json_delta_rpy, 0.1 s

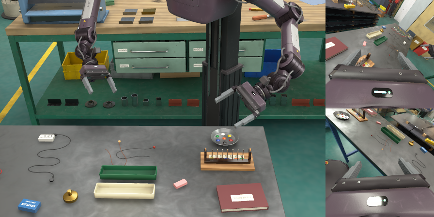R 475 -140 135, 19 85 -50, 94 0 34, 110. L 297 387 189, 89 -31 -33, -18 -91 37, 110. Camera 1198 1127 959, -53 -65 -54, -75 66 -4

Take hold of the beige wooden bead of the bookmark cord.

{"left": {"position": {"x": 2.3, "y": -2.6, "z": -0.5}, "rotation": {"roll": 0.3, "pitch": 0.5, "yaw": 0.0}}}
